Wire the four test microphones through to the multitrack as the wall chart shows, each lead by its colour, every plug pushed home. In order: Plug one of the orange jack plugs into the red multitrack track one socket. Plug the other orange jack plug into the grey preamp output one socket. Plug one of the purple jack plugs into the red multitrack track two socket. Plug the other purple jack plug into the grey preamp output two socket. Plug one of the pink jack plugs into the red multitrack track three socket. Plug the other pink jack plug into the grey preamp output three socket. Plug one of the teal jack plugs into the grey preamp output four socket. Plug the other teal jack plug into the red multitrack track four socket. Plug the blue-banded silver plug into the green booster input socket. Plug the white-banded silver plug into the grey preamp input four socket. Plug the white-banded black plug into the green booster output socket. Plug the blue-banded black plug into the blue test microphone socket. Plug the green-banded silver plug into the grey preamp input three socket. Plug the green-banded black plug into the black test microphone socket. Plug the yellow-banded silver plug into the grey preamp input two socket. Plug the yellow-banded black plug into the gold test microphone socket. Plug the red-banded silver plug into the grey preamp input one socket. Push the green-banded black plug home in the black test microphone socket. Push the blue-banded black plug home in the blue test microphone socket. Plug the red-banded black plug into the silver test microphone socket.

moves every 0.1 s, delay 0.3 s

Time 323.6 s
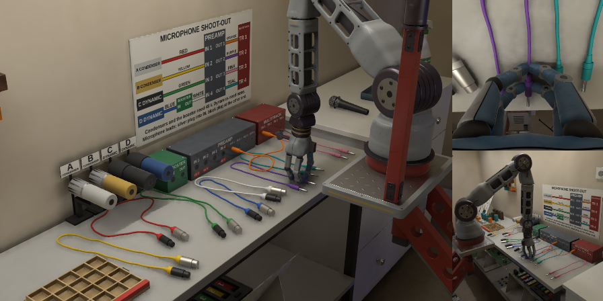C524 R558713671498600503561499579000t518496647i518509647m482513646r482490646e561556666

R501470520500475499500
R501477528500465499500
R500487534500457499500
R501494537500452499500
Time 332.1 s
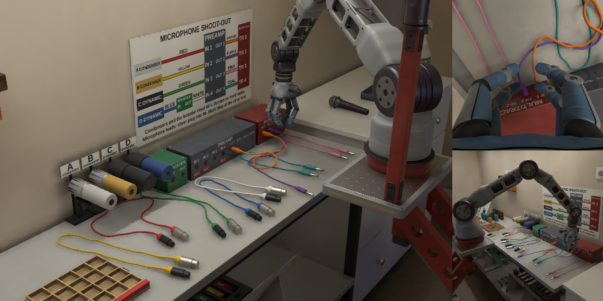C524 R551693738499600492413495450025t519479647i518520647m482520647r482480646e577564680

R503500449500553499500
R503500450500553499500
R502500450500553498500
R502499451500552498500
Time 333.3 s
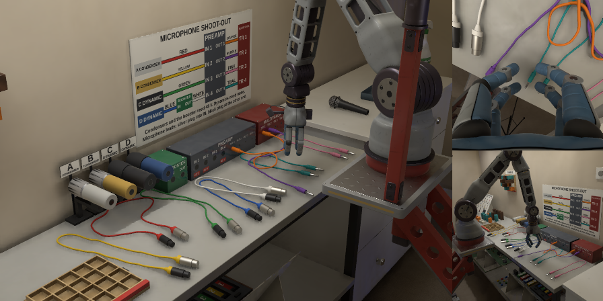C524 R554693677499600502511498599025t519479647i518520647m482520647r482480646e570539655

R501509482499521499500
R501510491500511499500
R500509497
R500506499
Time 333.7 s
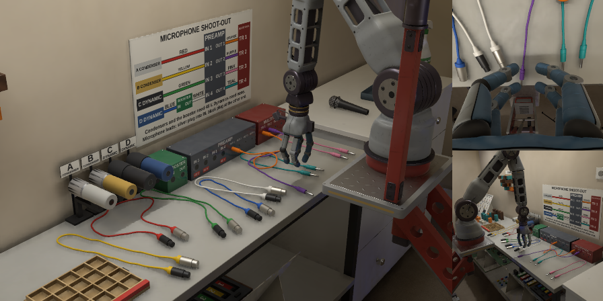C524 R555694660500600500566500575025t519479647i518520647m482520647r482480646e565538649

R500503501
hold
hold
hold
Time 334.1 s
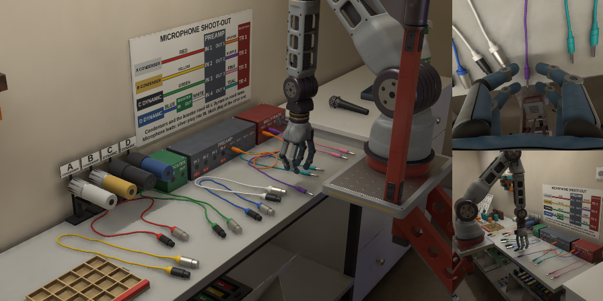C524 R555698658500600500573500568025t519479647i518520647m482520647r482480646e562541651

hold
hold
R499500499
R499500499500500500500
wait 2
R501507499501500501500t500502500i500498500m500498500r500502500
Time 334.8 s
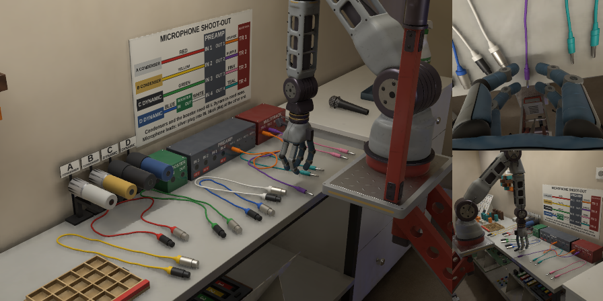C524 R555698658500600500573500569025t519479647i518520647m482520647r482480646e561542651

R502516498t500501500i500499500r500501500
R502526497502500502500t500506498i500492497m500492497r500508497
R502530497502499503500t500501500i500499500m500499500r500501500
R502529497t500502500i500498500m500497500r500502500
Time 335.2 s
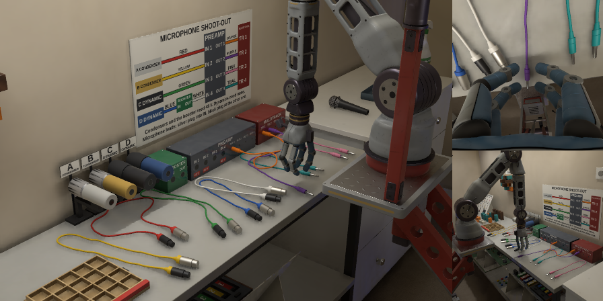C524 R555701657500600501573500569023t519481647i518519646m482519647r482481646e559544653

R501524499t500507498i500490497m500489497r500510497
R500516500t500499500i500501500m500501500r500499500
R499509500t500498501i500502501m500503501r500497501
Rm500506503r500495503
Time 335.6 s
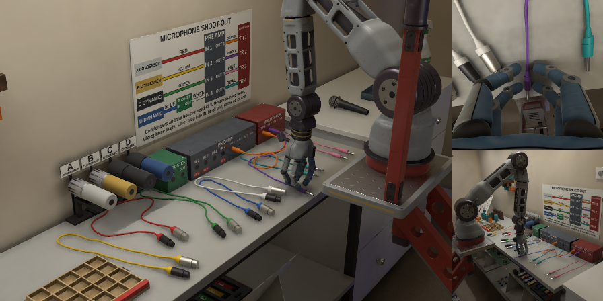C524 R556712657497600502572500569017t519483646i518516646m482515646r482484646e555554659

R500502500m500504502r500497502
Rt500504499i500495499m500497500r500503500
Rt500510496i500487495m500489496r500511496
Rt500513494i500482492m500484493r500517493
Rt500513494i500481491m500479490r500521490
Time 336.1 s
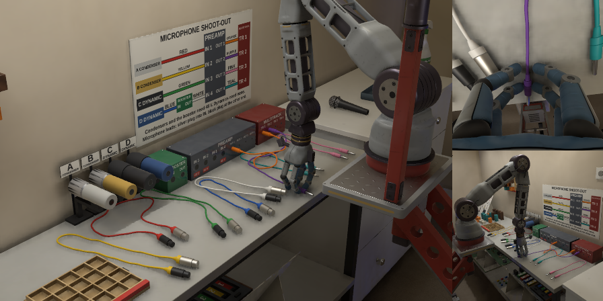C524 R556715657497600502572500569017t519483646i518516646m482514645r482485645e553558661

Rt500511495i500484492m500478489r500523489
Rm500478490r500522490
Ri500484492
Rr500523490
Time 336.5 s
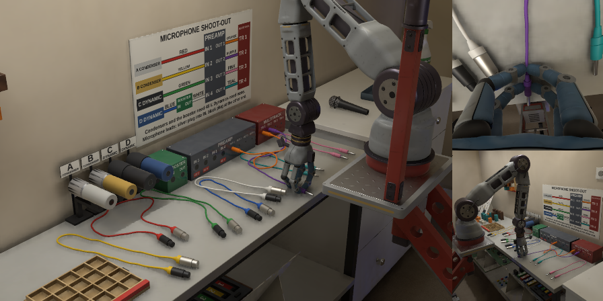C524 R556715657497600502572501569000t519492643i518506643m482512644r482488644e552558661

hold
Rt500511495m500478490
hold
Ri500483491
R500501500t500512494
R500496500
R500488500501500500500m500477489r500524489
R500477500
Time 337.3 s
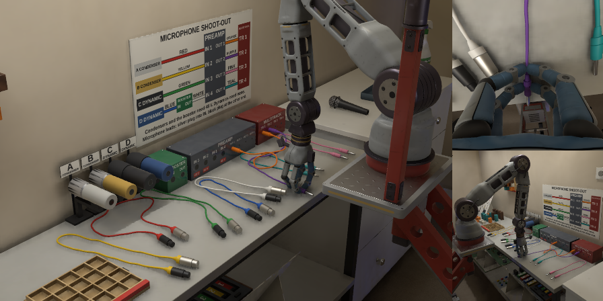C524 R556715657497600502572501569000t519492644i518506643m482511645r482488645e553558661

R499469501500499500500
R498465504500493500500
R496466509500484499500
R493471515501472499500
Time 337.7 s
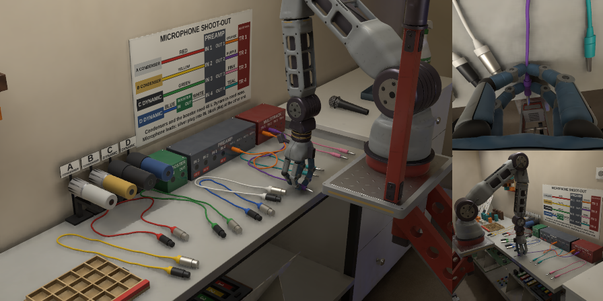C524 R556710657497600503572500569000t519492644i518506643m482511645r482488645e555553658

R489478521501460499500
R487487526501451498500
R485495528501446498500
R485500529501444499500
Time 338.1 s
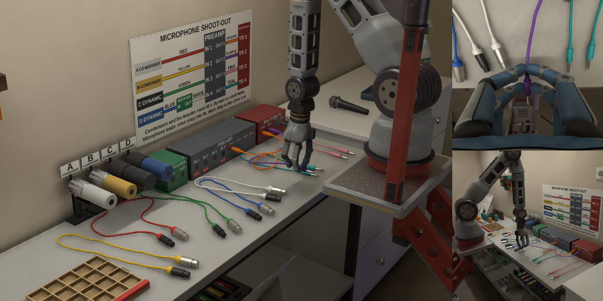C524 R554696660497600503555499584000t519492644i518506643m482511645r482488646e563540650

R485500529501443500500
R486500529501444500500i500483491
R486500527502445500500
R486501526502447501500
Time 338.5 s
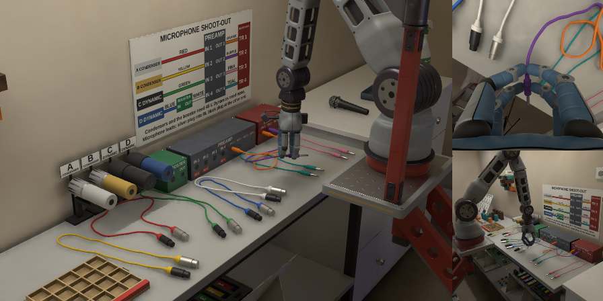C524 R548693671497600503483497599000t519492644i518506643m482511645r482488646e565539651

R487500526501449501500
R487501526500450501500
R487500526500449502500
R487500527500448503500
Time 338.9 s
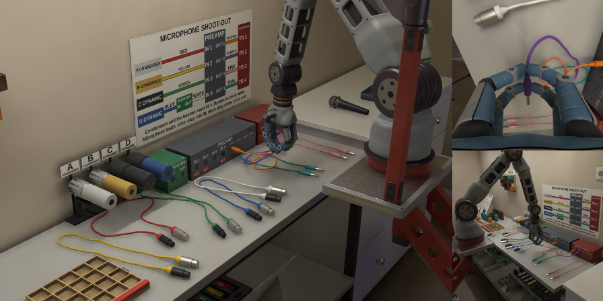C524 R542693683495600502418495558000t519492644i518505643m482511645r482488646e566542655

R486500528500446503500
R486502527500447502500
R488505525500453502500
R489509520500463502500i500483491
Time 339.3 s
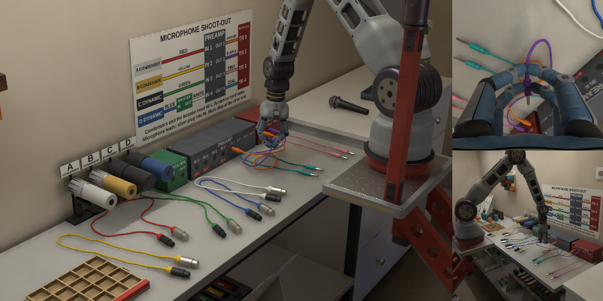C524 R536693695492600497403492479000t519492644i518505643m482511645r482488646e566548661

R491514514500476501500
R493519508500488500500
R495521505501495500500
R495520504t499511495r500525488
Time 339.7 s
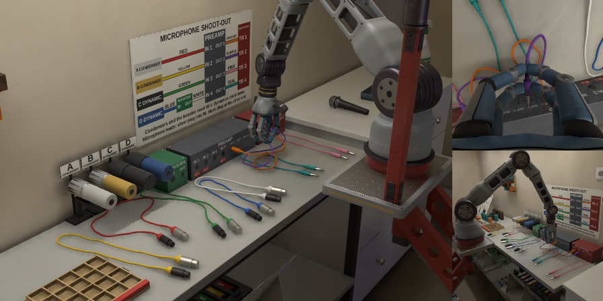C524 R531695704493599492433490426000t519492644i518505643m482511645r482488646e563555667

R497515503
R498510501m500477489
Rt499512494
Ri500483491r500526487
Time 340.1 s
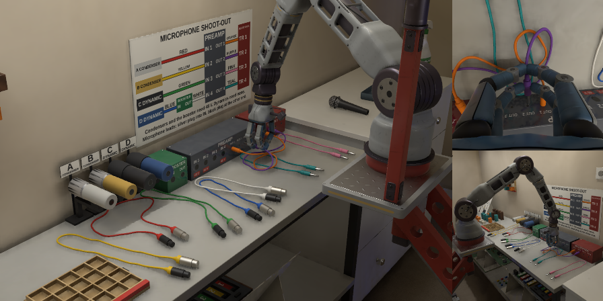C524 R529703706494600492439490421000t519493643i518504643m482511645r482487646e561561669

Rm500477488
Rt500512494
R500500501m500476488
R498500502499501500500
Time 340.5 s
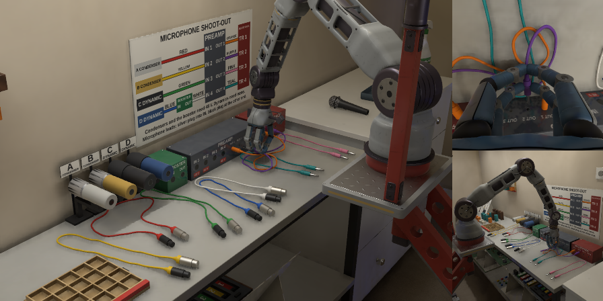C524 R528705707494600493439490422000t519494644i518504643m482510645r482487646e560563670

R496499503
R495499503499501499500
R494499504499501499500
R493500505
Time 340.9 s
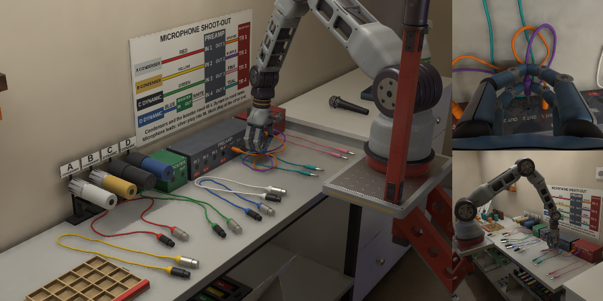C524 R528705707494599492438490422000t519494644i518504643m482510645r482487646e560563671

R493500505
R492500506
R493500506
R494500505
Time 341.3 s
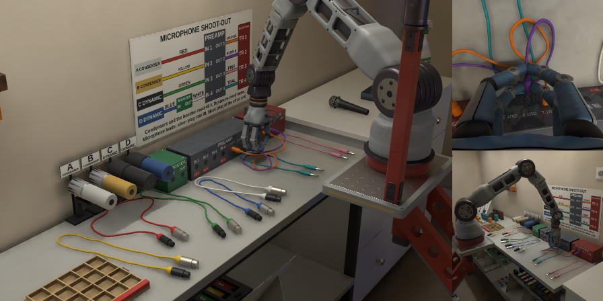C524 R525705709495599491437490423000t519494644i518504643m482510645r482487646e559565671

R496500503
hold
hold
R497499503i500482490
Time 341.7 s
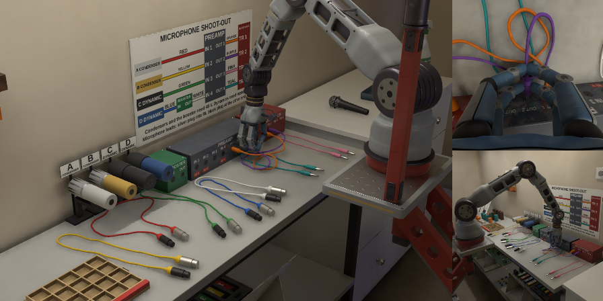C524 R523705711495599491437490423000t519494644i518504643m482510645r482487646e558566671

R495499504
R493500506
R492500507
R490499508
R488498510
